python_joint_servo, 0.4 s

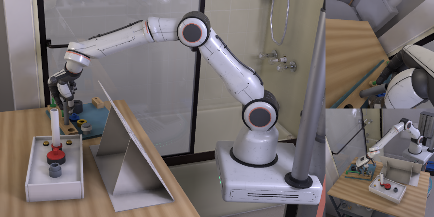R joints 9 37 76 -53 54 38, 769 -213 109, -12 -13 -98, 73 -68 0, 15, tips 22 41 177, 22 93 178, 9 61 105, -14 57 94, -30 55 84. Torso joints 462. Base. Camera 402 1439 886, -1 -91 -42, -100 -1 4
arm.servo_j([0.165, 0.637, 1.330, -0.922, 0.938, 0.664])
arm.gripper.move(0.015)
arm.move_thumb(0.022, 0.041, 0.177)
arm.move_index(0.022, 0.093, 0.178)
arm.move_middle(0.009, 0.061, 0.105)
arm.move_ring(-0.014, 0.057, 0.094)
arm.move_little(-0.030, 0.055, 0.084)
torso.move(0.462)
base.move(0.000, 0.000, 0.000)

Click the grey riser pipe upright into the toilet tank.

arm.gripper.move(0.004)
arm.move_thumb(0.021, 0.048, 0.177)
arm.move_index(0.022, 0.084, 0.178)
arm.move_ring(-0.014, 0.057, 0.093)
arm.move_little(-0.031, 0.056, 0.084)
